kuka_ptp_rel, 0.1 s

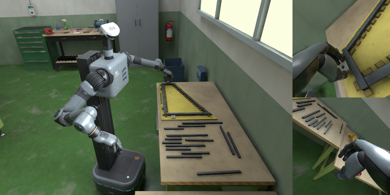R joints -37 35 54 133 78 -82 -22, 300 -518 177, 5 1 -100, 98 18 5, 41, tips 17 18 124, 26 76 125, 6 76 125, -13 41 66. L joints -48 61 27 107 65 -38 7, 337 633 42, 1 0 -100, -96 -27 -1, 28, tips 16 -23 124, 25 -67 125, 6 -67 125, -13 -42 57. Torso joints 708. Base. Camera 712 -1133 909, -29 81 -51, 95 31 -4

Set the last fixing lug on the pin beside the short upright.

R: GRIP(41.5)
L: PTP_REL {A1 0.37, A2 -0.11, A3 -0.60, A4 -0.30, A5 -0.32, A6 0.28, A7 0.01}
L: GRIP(13.1)
